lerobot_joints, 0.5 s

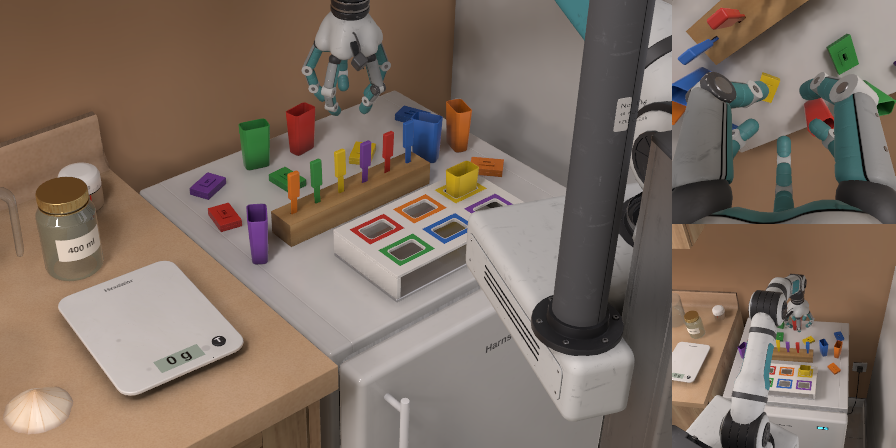R joints -17 52 70 0 54 -12, 717 198 137, 6 2 -100, 88 48 6, 61, tips 0 -39 146, 37 -12 147, 22 31 146, -23 31 147, -37 -12 147. Torso joints 769. Base. Camera -811 638 1001, 79 -22 -57, -27 -96 -1
{"j1.pos": -16.7, "j2.pos": 52.4, "j3.pos": 69.6, "j4.pos": 0.0, "j5.pos": 54.1, "j6.pos": -11.8, "grip.pos": 39, "thumb_x.pos": 0.0, "thumb_y.pos": -38.7, "thumb_z.pos": 146.5, "index_x.pos": 37.1, "index_y.pos": -11.9, "index_z.pos": 146.5, "middle_x.pos": 22.3, "middle_y.pos": 31.3, "middle_z.pos": 146.4, "ring_x.pos": -22.6, "ring_y.pos": 30.9, "ring_z.pos": 146.6, "little_x.pos": -36.7, "little_y.pos": -11.7, "little_z.pos": 146.6, "t1.pos": 769.2, "forward.pos": 0.0, "left.pos": 0.0, "turn_left.pos": 0.0}

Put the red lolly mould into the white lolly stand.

{"j1.pos": -18.8, "j2.pos": 71.6, "j3.pos": 37.0, "j4.pos": -0.1, "j5.pos": 64.5, "j6.pos": -12.4, "grip.pos": 39, "thumb_x.pos": 0.0, "thumb_y.pos": -38.8, "thumb_z.pos": 146.4, "index_x.pos": 36.5, "index_y.pos": -11.7, "index_z.pos": 146.6, "middle_x.pos": 22.4, "middle_y.pos": 31.4, "middle_z.pos": 146.4, "ring_x.pos": -22.2, "ring_y.pos": 31.4, "ring_z.pos": 146.5, "little_x.pos": -36.3, "little_y.pos": -11.6, "little_z.pos": 146.7, "t1.pos": 769.2, "forward.pos": -0.1, "left.pos": 0.0, "turn_left.pos": 0.0}
